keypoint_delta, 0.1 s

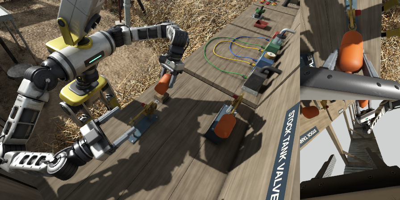R -52 401 254, 76 -27 60, -63 -4 78, 79. L 119 493 541, -12 97 -22, -54 12 83, 57. Base. Camera 731, 6 76 65, 100 -8 0

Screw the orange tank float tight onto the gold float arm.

R481516491494493514492525511 L475500472475490476477492488 B500500500
